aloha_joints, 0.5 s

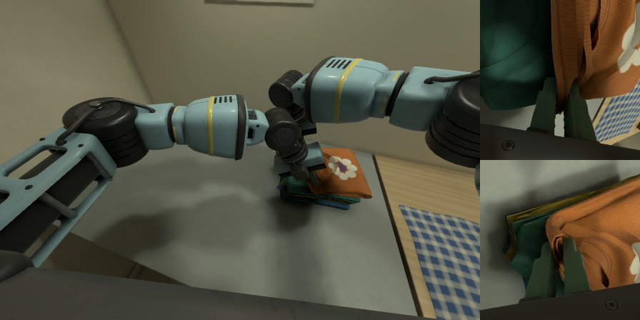R joints 132 10 -116 66 100 -94 -123, 597 -151 886, -7 -39 -92, -8 -92 40, 9. L joints 118 5 -95 86 97 -50 73, 475 -166 885, -3 -58 -81, -7 -81 58, 10. Torso joints 364. Base. Head 6 49. Camera 206 7 1262, 66 7 -75, 10 -99 0
[2.065, 0.090, -1.653, 1.505, 1.698, -0.880, 1.280, 0.09, 2.306, 0.168, -2.022, 1.144, 1.743, -1.648, -2.151, 0.08, 0.364, 0.000, 0.000, 0.000, 0.100, 0.851]

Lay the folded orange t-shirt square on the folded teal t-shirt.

[2.063, 0.100, -1.657, 1.507, 1.698, -0.892, 1.273, 0.05, 2.296, 0.164, -2.020, 1.141, 1.739, -1.638, -2.154, 0.04, 0.363, 0.000, 0.000, 0.000, 0.101, 0.851]
